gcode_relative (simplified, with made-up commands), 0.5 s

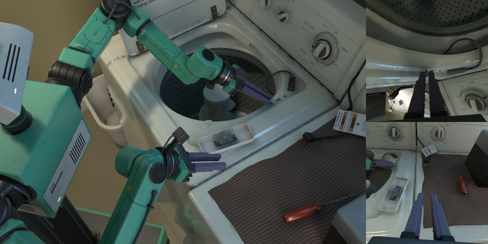R 487 80 126, 64 51 -58, 62 -78 0, 15. L 563 396 4, 82 3 -58, 1 100 7, 6. Camera 614 -422 979, -22 56 -80, 96 25 -9

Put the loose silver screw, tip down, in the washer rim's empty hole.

T1 G91 G1 X0.1 Y0.3 Z-0.1
T2 G91 G1 X4.9 Y0.5 Z0.5 A-0.2 B15.4 C-0.4 S3.7
